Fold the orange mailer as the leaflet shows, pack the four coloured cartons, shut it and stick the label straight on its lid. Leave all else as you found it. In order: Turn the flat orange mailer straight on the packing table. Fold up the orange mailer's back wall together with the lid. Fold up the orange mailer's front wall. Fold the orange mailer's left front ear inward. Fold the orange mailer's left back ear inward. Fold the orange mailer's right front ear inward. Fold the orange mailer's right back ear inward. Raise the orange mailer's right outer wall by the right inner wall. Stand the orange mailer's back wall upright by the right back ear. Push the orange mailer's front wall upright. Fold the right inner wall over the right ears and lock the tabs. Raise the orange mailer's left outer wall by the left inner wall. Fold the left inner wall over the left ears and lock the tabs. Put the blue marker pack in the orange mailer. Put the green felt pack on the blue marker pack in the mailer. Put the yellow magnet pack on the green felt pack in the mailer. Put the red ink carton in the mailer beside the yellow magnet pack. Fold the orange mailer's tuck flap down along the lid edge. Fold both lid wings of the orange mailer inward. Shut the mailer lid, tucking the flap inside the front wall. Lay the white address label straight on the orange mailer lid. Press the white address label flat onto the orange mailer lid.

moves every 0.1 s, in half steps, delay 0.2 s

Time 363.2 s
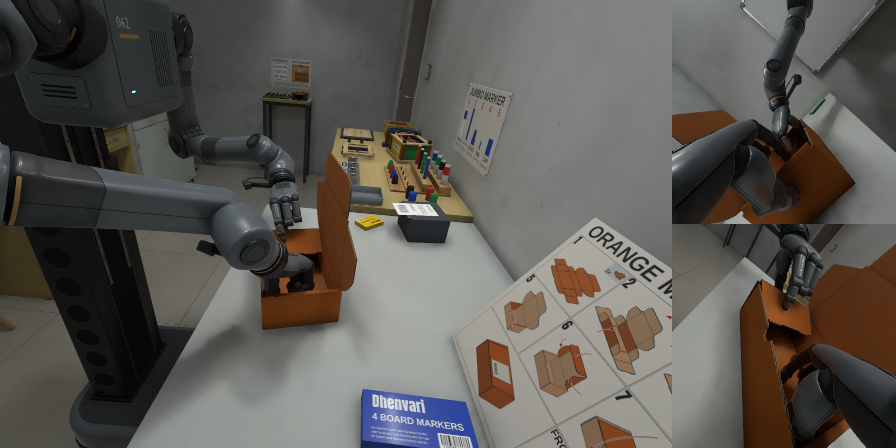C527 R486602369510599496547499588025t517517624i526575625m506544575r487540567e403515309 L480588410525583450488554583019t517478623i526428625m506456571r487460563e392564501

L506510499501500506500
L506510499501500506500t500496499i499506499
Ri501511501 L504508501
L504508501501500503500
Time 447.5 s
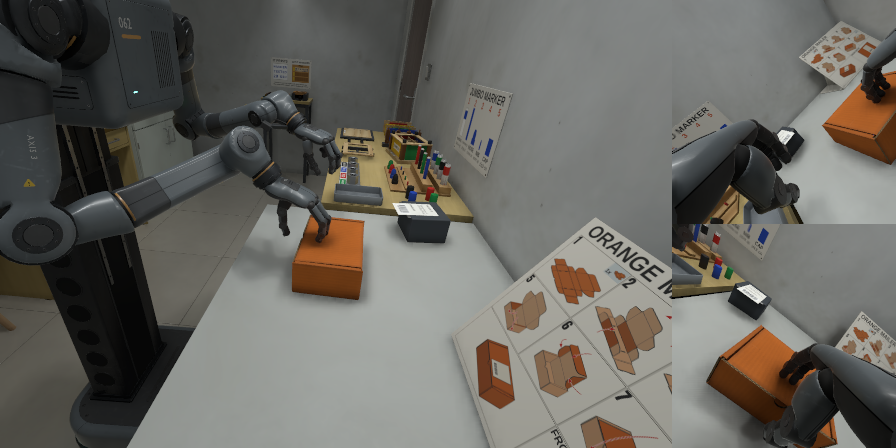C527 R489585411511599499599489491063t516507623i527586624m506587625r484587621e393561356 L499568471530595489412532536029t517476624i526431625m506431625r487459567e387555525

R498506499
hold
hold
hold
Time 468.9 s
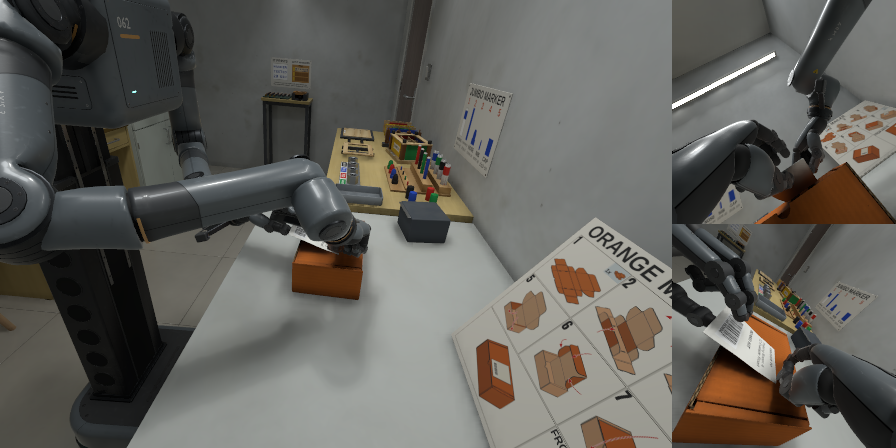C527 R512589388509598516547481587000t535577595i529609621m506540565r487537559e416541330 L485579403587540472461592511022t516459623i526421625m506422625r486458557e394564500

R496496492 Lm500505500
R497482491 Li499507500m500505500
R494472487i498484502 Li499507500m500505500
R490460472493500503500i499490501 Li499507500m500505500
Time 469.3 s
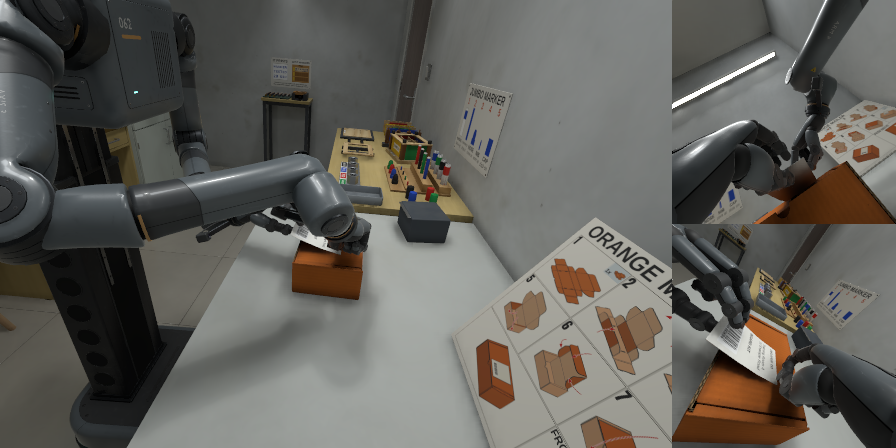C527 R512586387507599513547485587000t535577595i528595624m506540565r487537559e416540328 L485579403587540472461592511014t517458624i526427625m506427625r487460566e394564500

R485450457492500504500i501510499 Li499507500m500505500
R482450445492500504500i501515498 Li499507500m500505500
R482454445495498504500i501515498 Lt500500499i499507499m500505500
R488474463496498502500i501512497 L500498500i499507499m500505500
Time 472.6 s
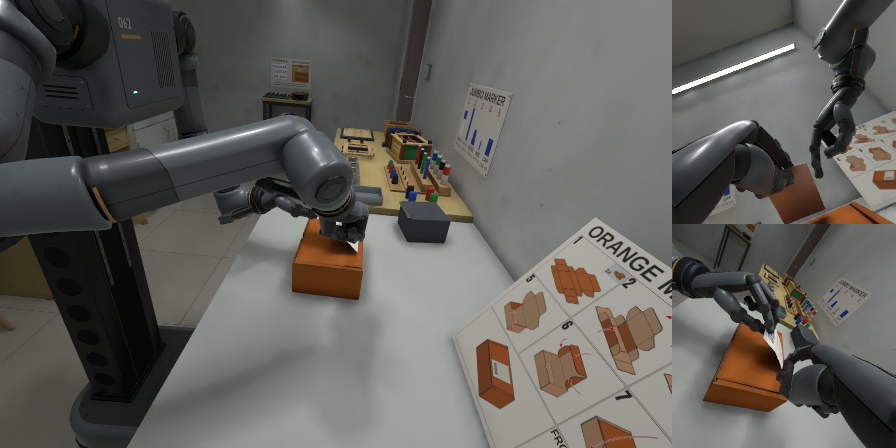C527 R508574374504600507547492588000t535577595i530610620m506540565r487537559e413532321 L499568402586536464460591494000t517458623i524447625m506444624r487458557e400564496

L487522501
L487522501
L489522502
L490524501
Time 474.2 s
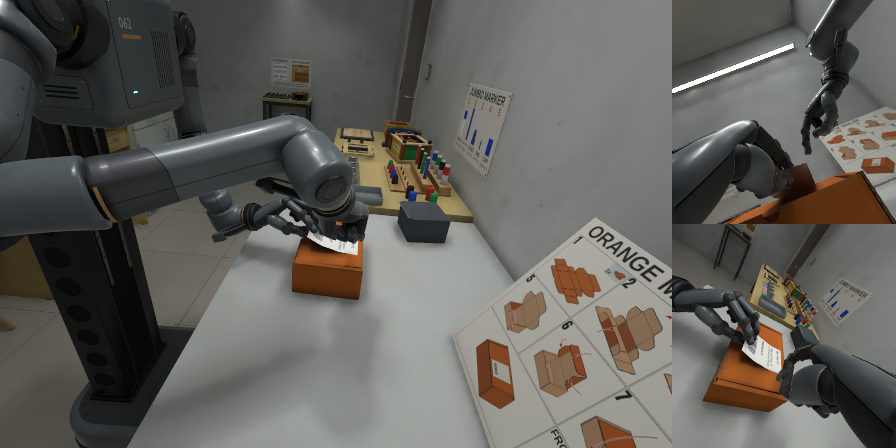C527 R508574374504600507547492588000t535577595i530610620m506540565r487537559e413532321 L494580403586536464460591495000t517458623i524447625m506444624r487458557e399564496

R513516538516500491500
R517520547518500491500
R517520547518502491500
R512526537516500491500
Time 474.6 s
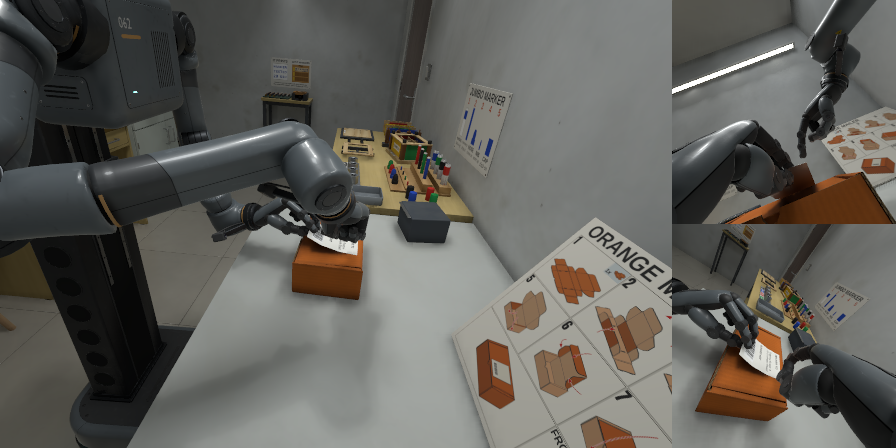C527 R509575378507599513546485587000t535577595i530610620m506540565r487537559e412535323 L494579403586536464460591495000t517458623i524447625m506444624r487458557e399564496

R507532522509500494500
R502536511505500496500
R499538504
R500526500
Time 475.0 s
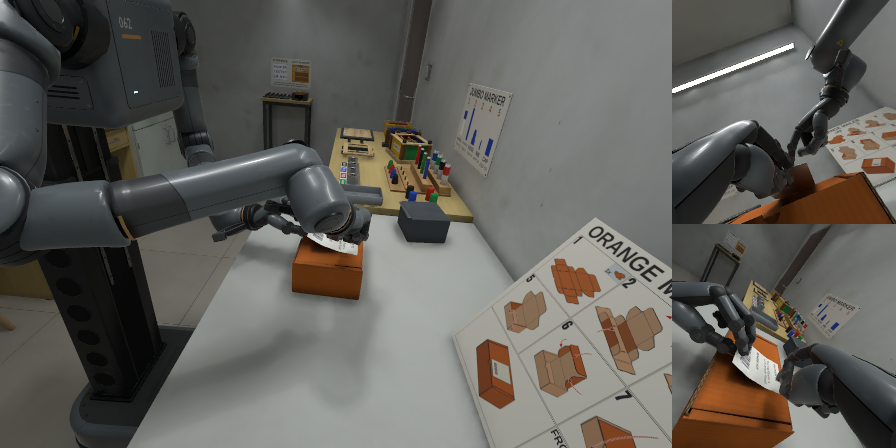C527 R512581386512596524545473585000t535577595i530610620m506540565r487537559e413541327 L494579403586536464460591495000t517458623i524447625m506444624r487458557e399564496

hold
hold
hold
hold
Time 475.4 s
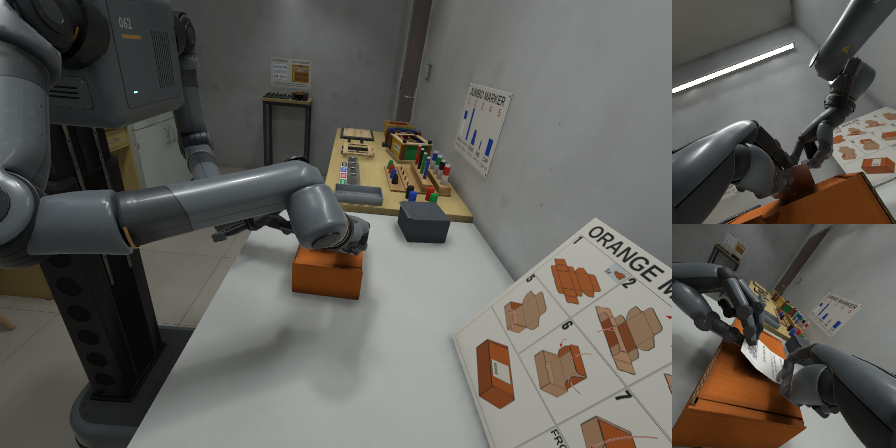C527 R512586387513596525545472585000t535577595i530610620m506540565r487537559e412542329 L494579403586536464460591495000t517458623i524447625m506444624r487458557e399564496

hold
R500498500
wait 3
R500508500
R500524500
R500532500
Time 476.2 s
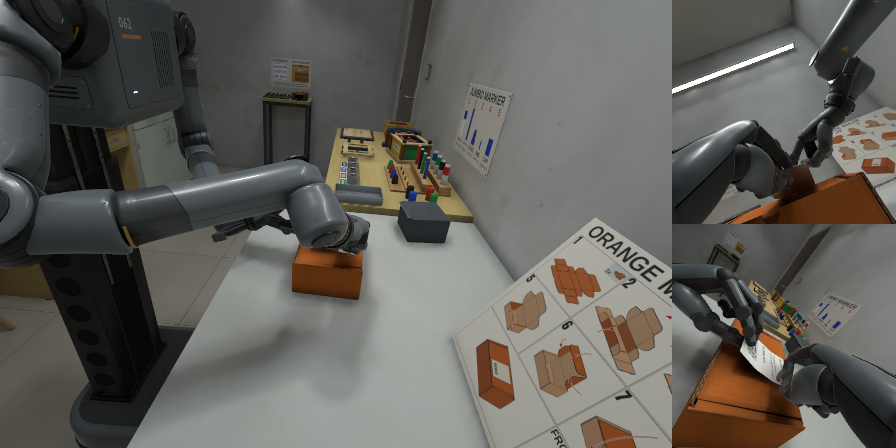C527 R512586387513596524545472585000t535577595i530610620m506540565r487537559e412542329 L494579403586536464460591495000t517458623i524447625m506444624r487458557e399564496

R500526500
R500518500
R500518500i500498501 Lt503488495m500503498r500499499
R500520500i500498501
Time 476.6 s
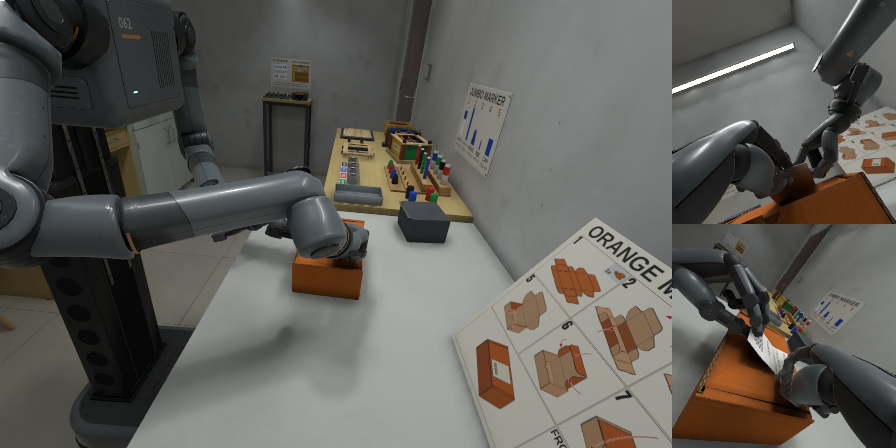C527 R512590387513596525545472585000t535577595i530612620m506540565r487537559e412543330 L494579403586536464460591495000t517458623i524446625m506445624r487458557e399564496

R499524502
R499526502
R501528503
R501528503
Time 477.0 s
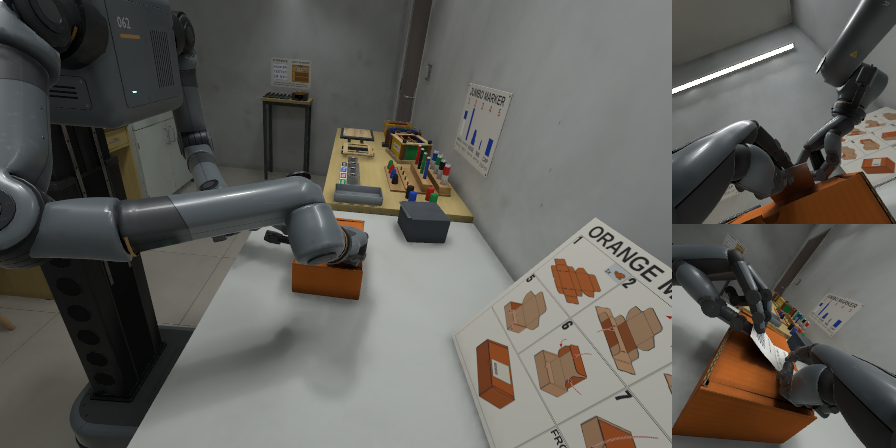C527 R512592386514595527545470584000t535577595i530615618m506540565r487537559e412544331 L494579403586536464460591495000t517458623i524446625m506444624r486457556e400564496

R501530503i499493504
R501532506i499492504 L500500500
R501532506i499490505
R501532506t500497503i499489505
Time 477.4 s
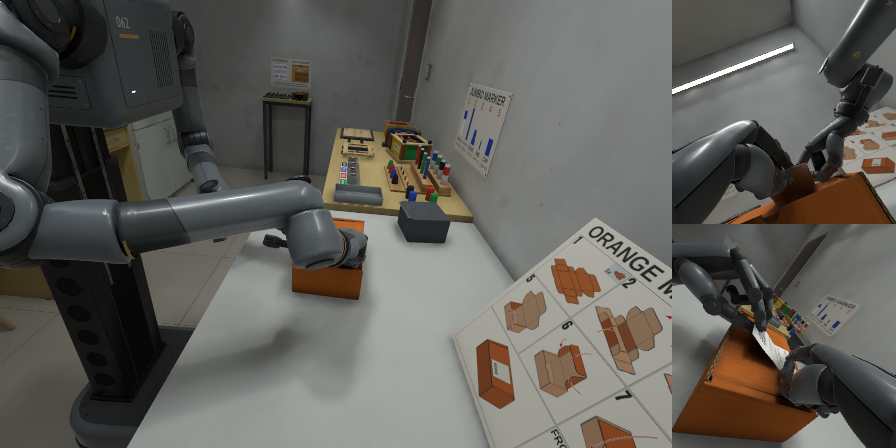C527 R512592386515595528544468584000t535579593i530618617m506540565r487537559e411544331 L494579403586536464460591495000t517458623i524446625m506444624r486457556e400564496

R501534506i499488506
Ri499487506
Rt500496504i498486506
R501536506t500496505i498483507
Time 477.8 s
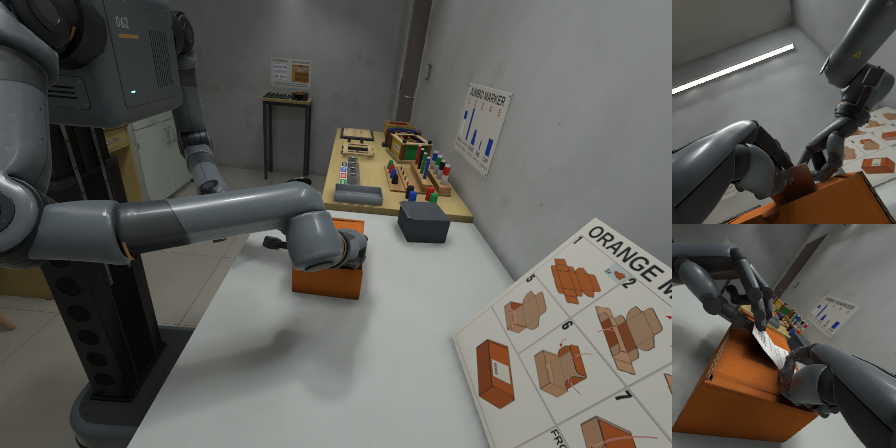C527 R512593386516594529544467583000t535579592i530618617m506540565r487537559e411545331 L494579403586536464460591495000t517458623i524446625m506444624r486457556e400564496

Rt500496505i498482507
Rt500496505i498481507
R499538504t500496505i498481507
Rt500496504i498480507
R499538504t500496504
Ri498479506
R501538503t500496504i498479506
R499538502i498479506
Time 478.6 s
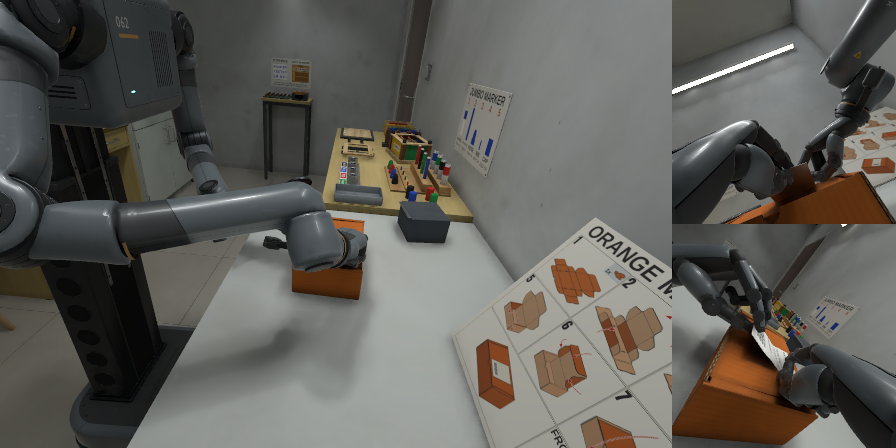C527 R512592387516594530544466583000t535577594i530615619m506540565r487537559e412545332 L494579403586536464460591495000t517458623i524446625m506444624r486457556e400564496

Ri498477506
Rt500497503i498476506
Ri498476506
Rt500498502i498475506
Lt499500500i500497500m500497500
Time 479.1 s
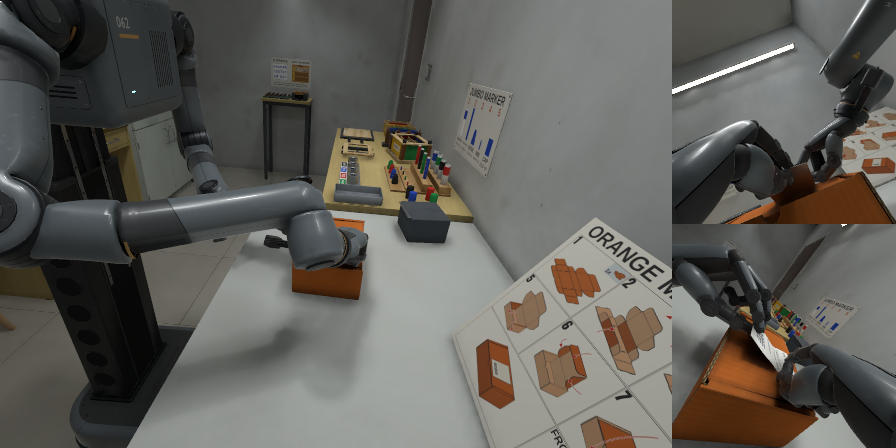C527 R512592387516594530544466583000t535576595i530613619m506540565r487537559e412545332 L494579403586536464460591495000t517458623i524446625m506444624r486457556e400564496

Ri497475506 Lt499500500
Rt500499501 Lt500499500m500497500
Ri497474506 Lt501499500i500497501m500497500
Li500497500m500497499
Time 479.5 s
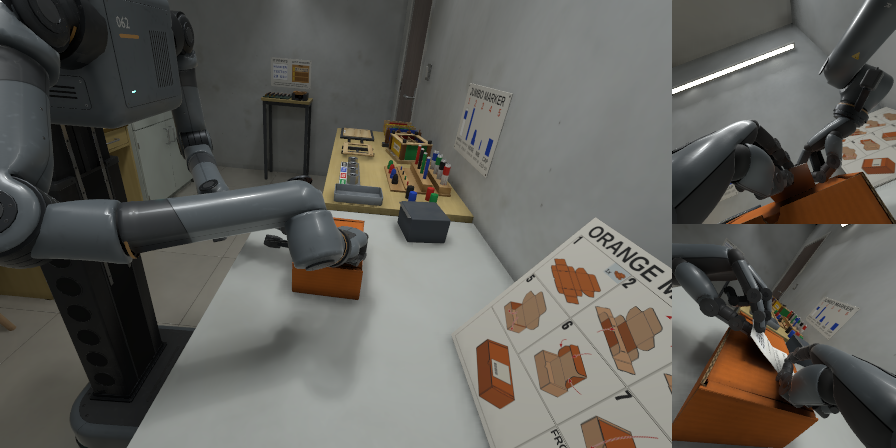C527 R513592387516594530544466583000t535576596i530612620m506540565r487537559e412545332 L494579403586536464460591494000t517459623i524445625m506442624r486457556e400564496

Rt501500501
Ri497473506 Li500497500m500497499
Rt501500500 Lm500497499
Ri497472506 Li500497500
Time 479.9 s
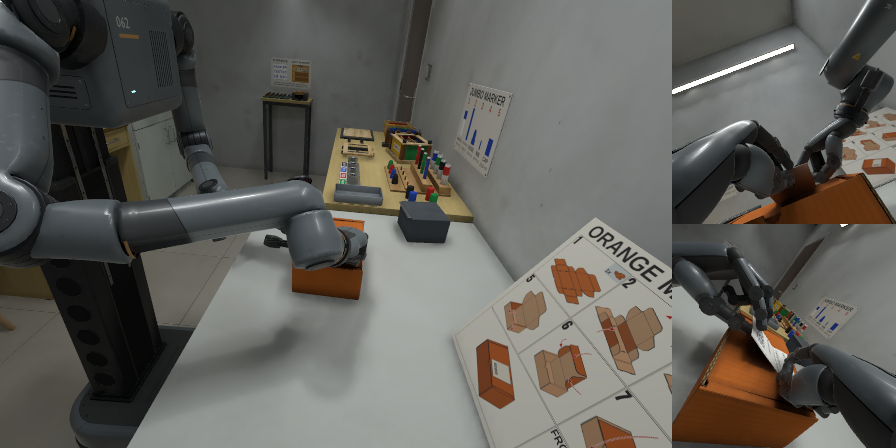C527 R513592387516594530544466583000t535576595i530612620m506540565r487537559e412545332 L494579403586536464460591494003t517460624i525442625m506439623r486457556e399564496

Li500497500m500496500
Rt499500500 Lm500496501
Ri497471506 Li500497500m500496501
Li500497500m500496501
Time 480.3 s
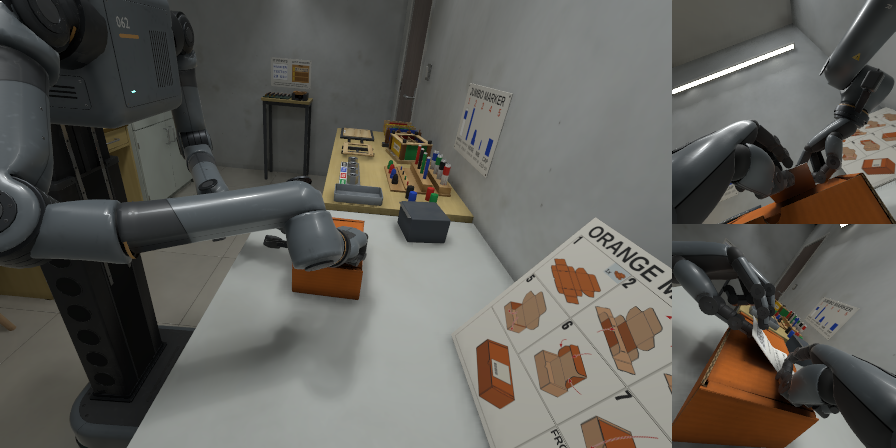C527 R513592387516594531544465583000t536576595i530612620m506540565r487537559e411545332 L494579403586536464460591495007t517460624i525438625m506435622r486457556e399564496

Rt500501499 Lt500499499i500497500m500496500
Ri497470506 L507502497i500496500m500496500
L508502498i500496500m500496500
Li500495501m500495501
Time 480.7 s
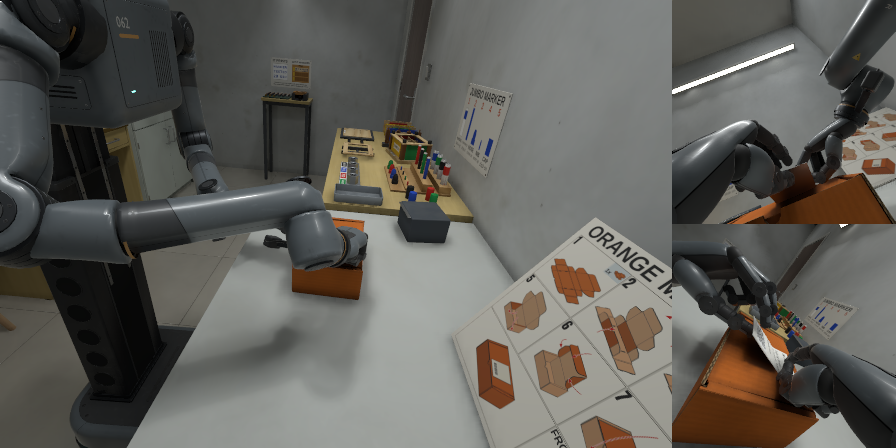C527 R513592387517594531544465583000t535577595i530612620m506540565r487537559e411545332 L493579403586536464460591495010t517459624i525435625m506431623r486457556e399564496

Ri497469507 Li500495501m500495501
Li500495500m500496500
Lm500496500
R498540496i497469506 Li500496500m500496500
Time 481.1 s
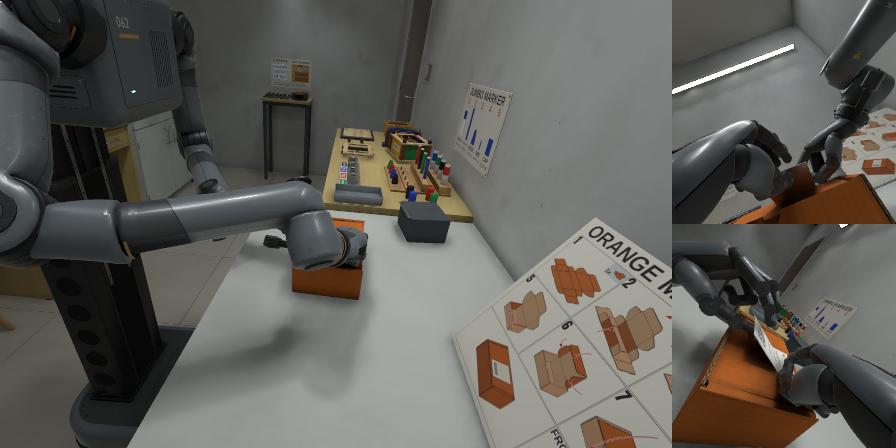C527 R513592387517594531544465583000t535577594i530612620m506540565r487537559e411545332 L494579403586536464460591495015t517459623i526429626m506425624r486457556e400564496

Li500495500m500496500
Li501495500
Ri497469506
hold
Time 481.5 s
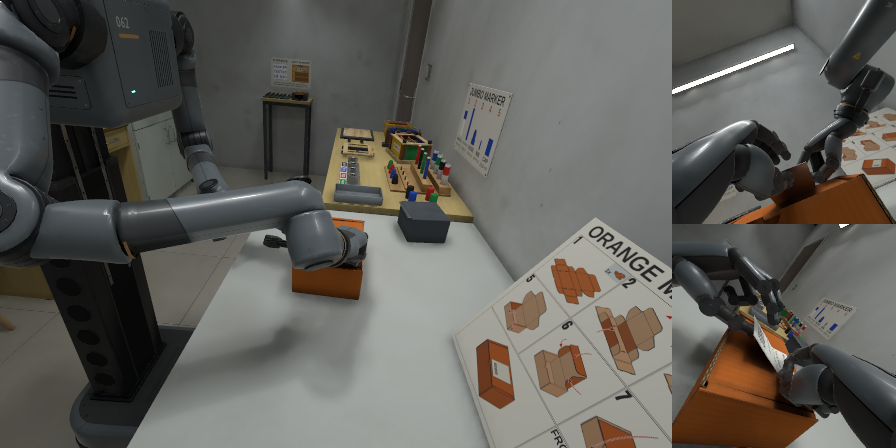C527 R513592388517594531544465583000t535577594i530611620m506540565r487537559e411545332 L494579403586536464460591495020t517459623i526424626m506420624r486457556e400564496

L503504499
Ri497469505
L498504499
L494502501
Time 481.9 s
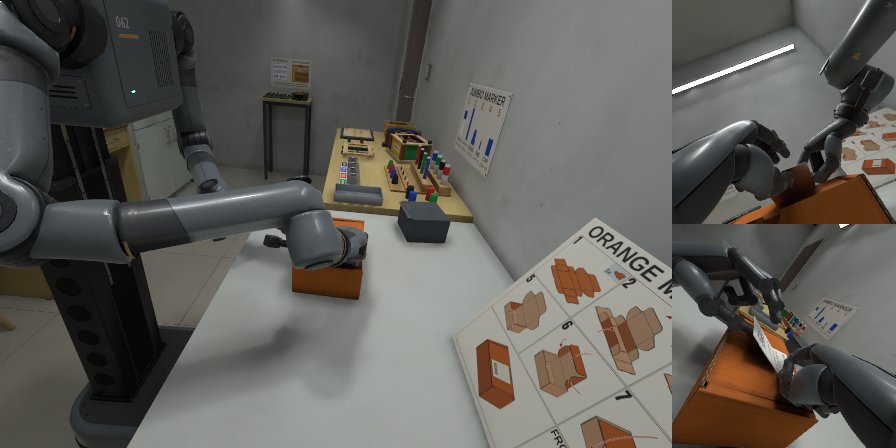C527 R513592388517594531544465583000t535577594i530611621m506540565r487537559e411545332 L494579403586536464460591495023t517460623i526421625m506419624r486457556e399564496

Ri497469505 L494502501
hold
hold
Ri497470505
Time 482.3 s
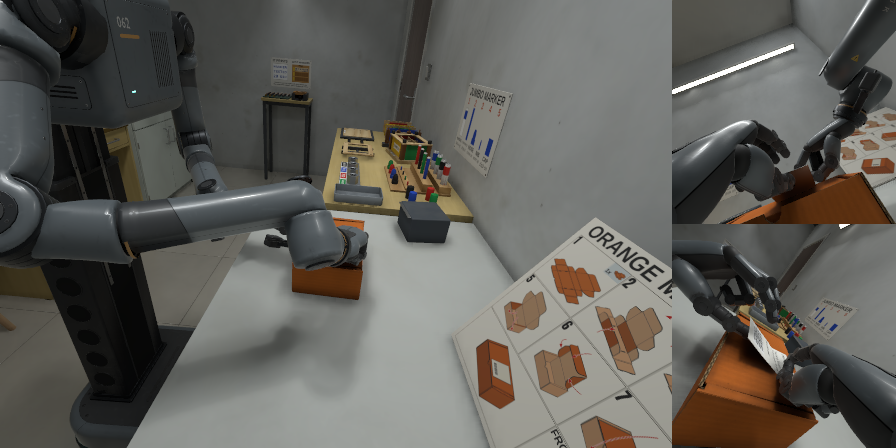C527 R513591388517594531544465583000t535577594i529610621m506540565r487537559e412545332 L493579403586536464460591495025t516462624i526421625m506419624r486457556e399564496

hold
Li500499500
hold
L509504497i500499499
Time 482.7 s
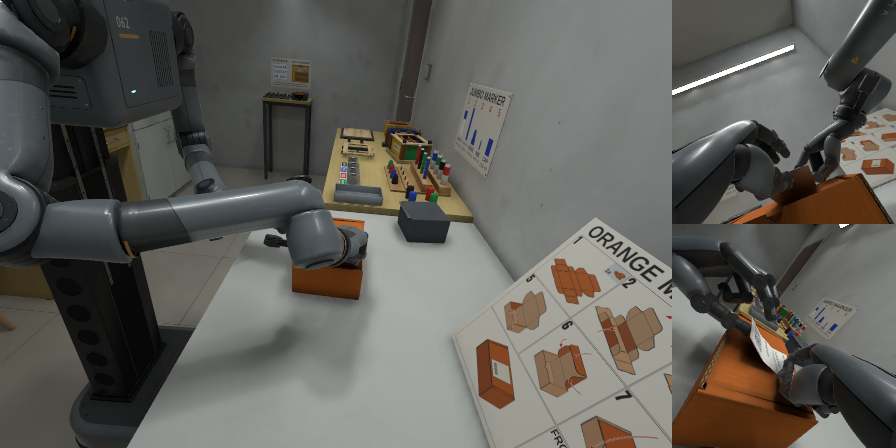C527 R513591388517594531544465583000t535577594i529609621m506540565r487537559e412545332 L492579403586536464460591494023t517459623i526421625m506419624r486457556e398564497

L512506496i500499499m500500501
hold
Ri497471505 Li500499500
hold
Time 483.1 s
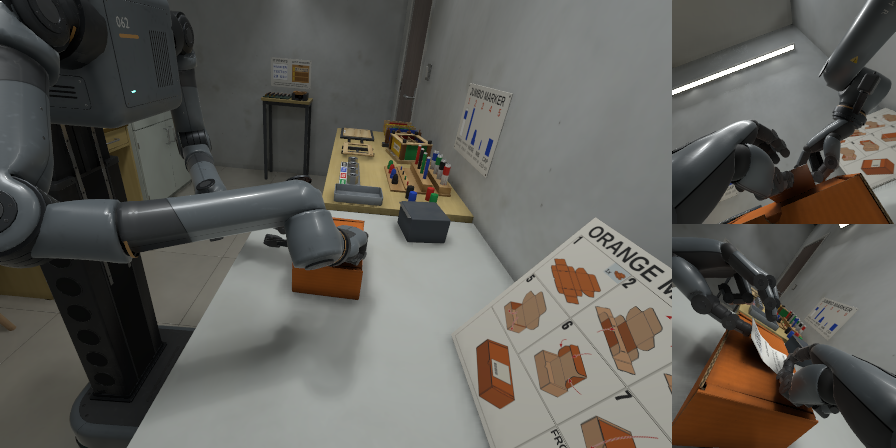C527 R513591388517594531544465583000t535577594i529610621m506540565r487537559e412545332 L492579403586536464460591494023t517459623i527420625m506419624r486457556e399564496

hold
L500504500
Ri497471506 L490504501
L482504502
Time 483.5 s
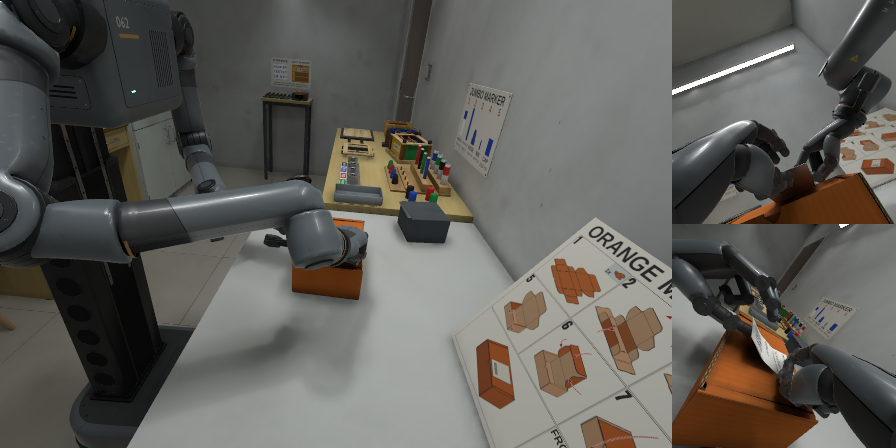C527 R513591388517594531544465583000t535577594i529610621m506540565r487537559e412545332 L493579403586536464460591494023t517459623i527419625m506419625r486457556e399564496

L477502502e488498514
L474502502
L474502502
L487502501
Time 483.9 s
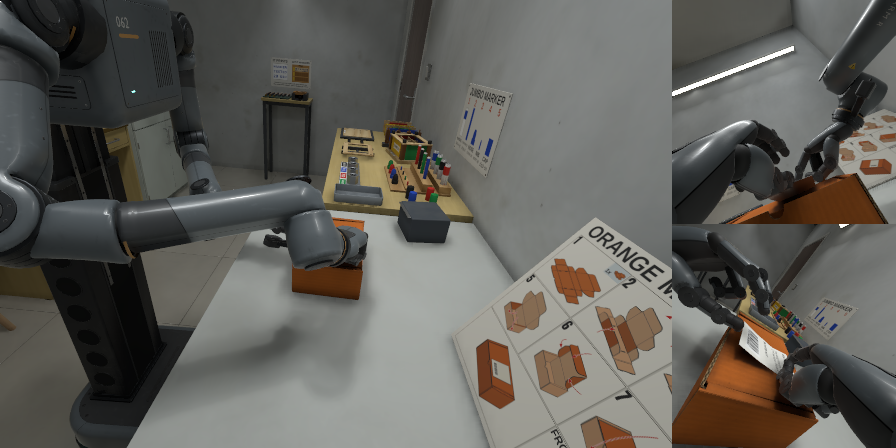C527 R513592388517594531544465583000t535577594i530611620m506540565r487537559e411545332 L488579403586536464460591495023t517459623i527419625m506419625r486457556e396564498

L498504499
hold
hold
R498520496i497469505 L494488534t500513501i499509500m500509500r500502508
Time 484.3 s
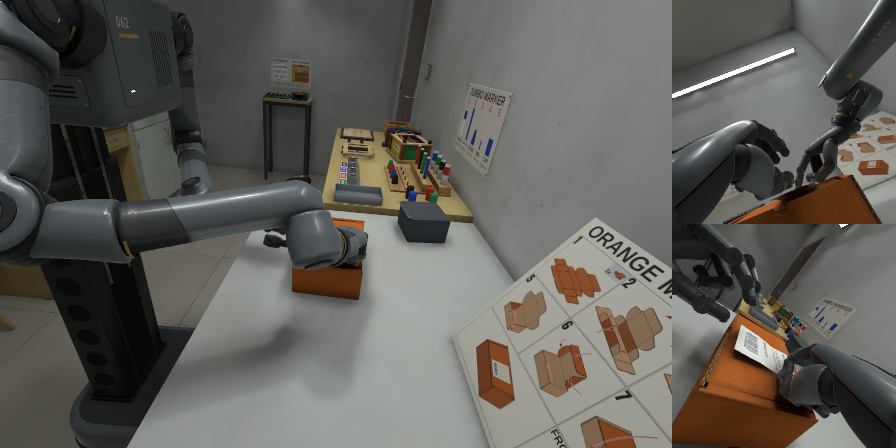C527 R513592388517594531544465583000t535577594i530611621m506540565r487537559e411545332 L484579404586536464460591495023t517459623i527419625m506419625r486457556e394564499

R493502496 L481472572t500525501i500503500m500504500
R475496498482500509500 L472464589t500529501i500496500m500496500
R456496497481500511500 L471464587t500524500i501490500m500489500r500501505e463468586
R446508498482500509500i498477502 L485472588500500500500i501492500e476462583
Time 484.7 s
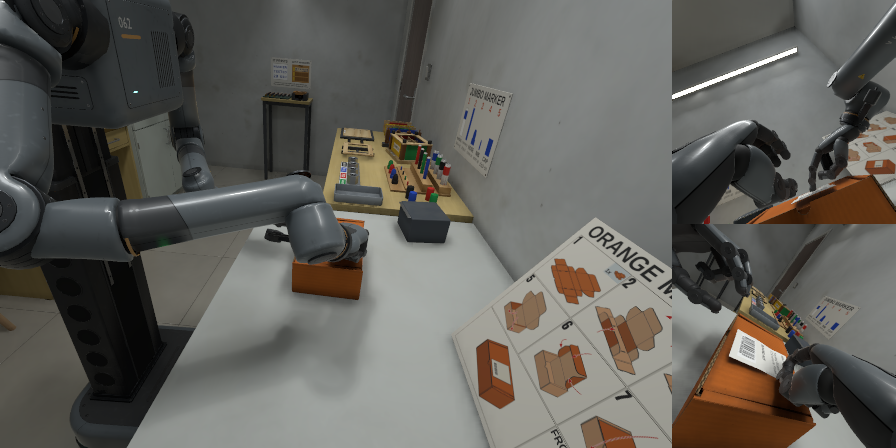C527 R512590388515595528545468584000t535577594i529602623m506540565r487537559e411544331 L481575414586536464459591495034t517474624i526424625m506424625r487459563e389562506

R452518497484500509500i498483501 L505482590e488460576
R468534498i499487501 L520490593t500502500
R481548499491496506500i499489501 L526494599
R484558502i499490501 L526494599
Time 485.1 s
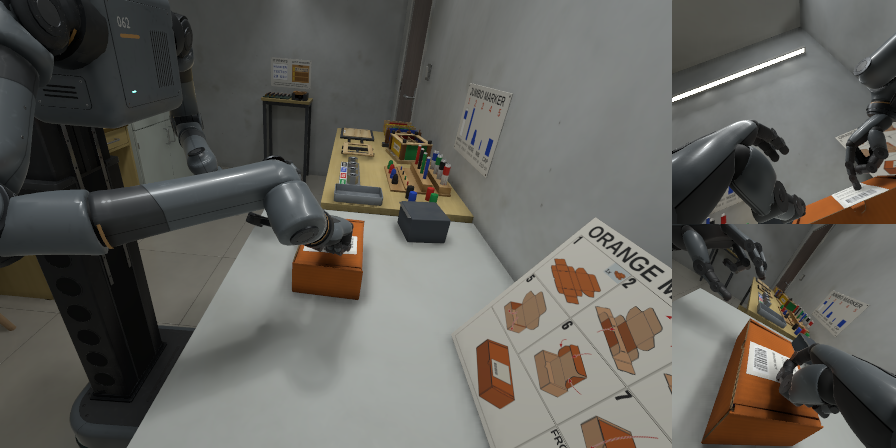C527 R504588387512597521547476585000t535577594i528594625m506540565r487537559e406542327 L478570433586536464459591495062t517493624i527414625m506414625r487460567e383554524

R484564502i499491501 L527494590
R487564506i499490502 L522498558
Ri499492502 L513502523
R489556512i499491502
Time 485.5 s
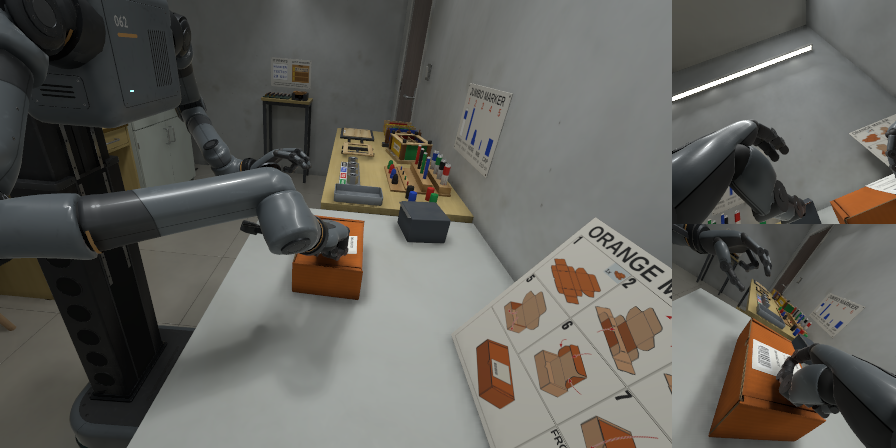C527 R503589386514596524547472584000t535577594i529601623m506540565r487537559e404543327 L483568452586536464460591495062t517493624i527414625m506414625r487460567e383544537

Ri499491502 L508504503
Ri499491503
hold
L506504502
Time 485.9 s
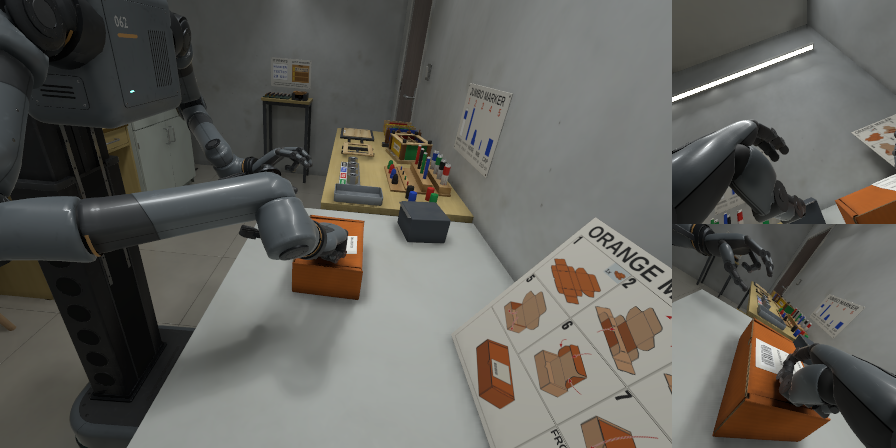C527 R502591386514596526546471584000t535577594i529608621m506540565r487537559e403543327 L483568453586536464460591495062t517493624i527414625m506414625r487460567e382543539

Ri499488504
R494540501i499486505 L506504499
hold
Ri499485506
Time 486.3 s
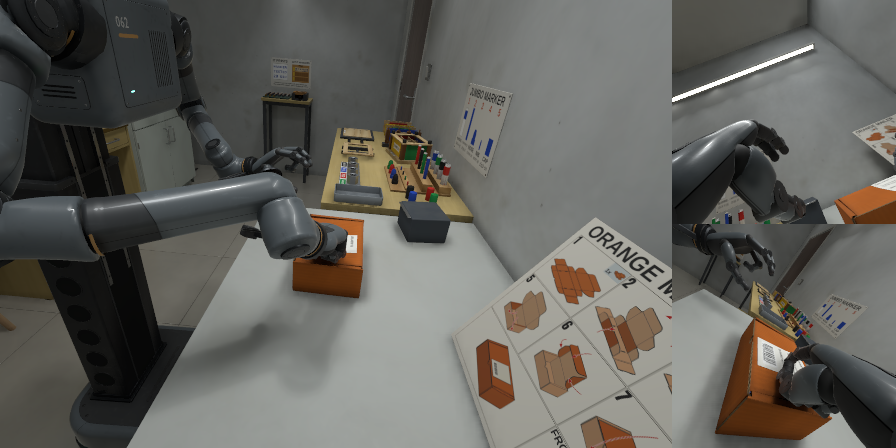C527 R502591387514596525546471584000t535577594i530613619m506540565r487537559e404543328 L483568454586536464460591495062t517493624i527414625m506414625r487460567e382543539

Ri498484506
Ri498482506
R496536507i498483506
R496522507i498482506
R492506504i498481506
R477498506
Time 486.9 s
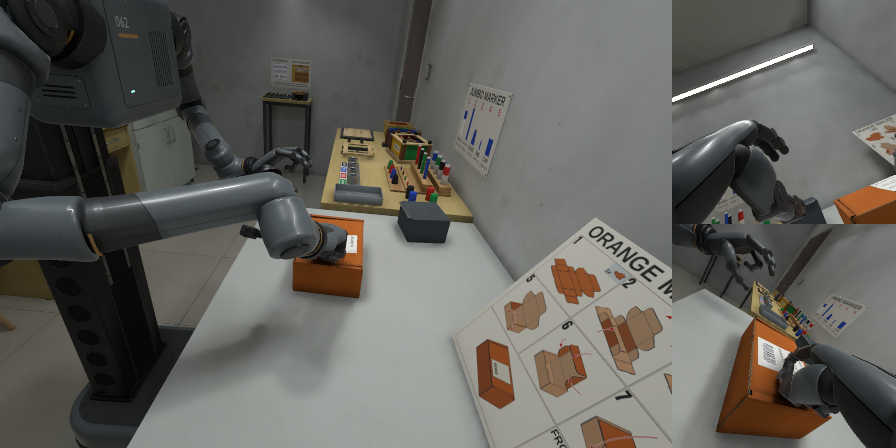C527 R502591387513596524546472584000t535577594i530612620m506540565r487537559e403543327 L483568453586536464460591495062t517493624i527414625m506414625r487460567e382543539

R458496506
R451504501i499485504 L498498499
R458516498i499487503 L498498496
R472530498i499489502
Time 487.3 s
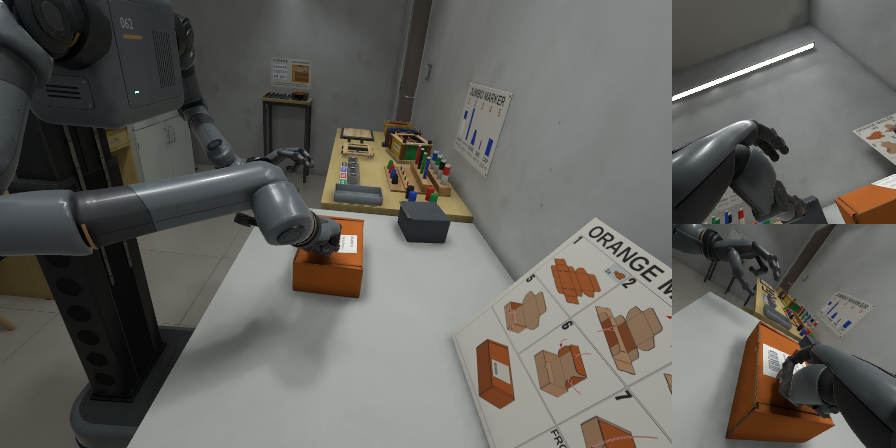C527 R497589389510597521546477586000t535577594i529603623m506540565r487537559e401542326 L484568454586536464459591495062t517493624i527414625m506414625r487460567e382543539

R486540500i499490502
R487548501494498506500i499490502
R488554504i499490502
R489550505i499491502 L505502503
